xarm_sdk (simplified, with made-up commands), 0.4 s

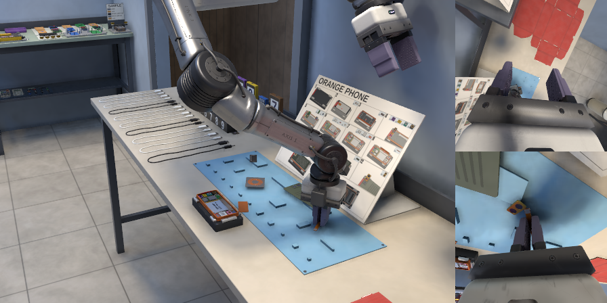R 452 -67 22, 0 0 -100, 93 36 0, 7. L 624 -116 442, 56 0 -83, -1 -100 -1, 63. Base. Camera 1060 -900 645, -69 60 -41, 66 75 0
right.set_servo_cartesian([452.0, -67.4, 21.6, -179.9, -0.1, 110.9])
right.set_gripper_position(64)
left.set_servo_cartesian([623.9, -116.2, 441.9, -179.5, -34.2, -1.0])
left.set_gripper_position(571)
base.move(0.0, 0.0, 0.0)

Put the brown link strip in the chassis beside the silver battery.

right.set_servo_cartesian([426.1, -84.5, 55.8, -180.0, -0.1, 117.5])
right.set_gripper_position(63)
left.set_servo_cartesian([623.8, -116.2, 441.9, -179.5, -34.2, -1.0])
base.move(0.1, 0.0, 0.0)
